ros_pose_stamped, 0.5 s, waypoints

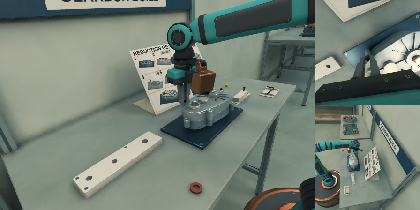R 537 107 101, 0 0 -100, -30 -95 0, 15. Camera 181 633 382, 62 -66 -42, -75 -65 -8
pose: {position: {x: 0.5371, y: 0.1067, z: 0.1012}, orientation: {x: -0.988, y: 0.153, z: -0.002, w: 0.001}}
gripper: {position: 0.0153}

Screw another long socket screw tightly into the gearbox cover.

pose: {position: {x: 0.5371, y: 0.1060, z: 0.1013}, orientation: {x: -0.966, y: 0.259, z: 0.000, w: -0.001}}
gripper: {position: 0.0003}
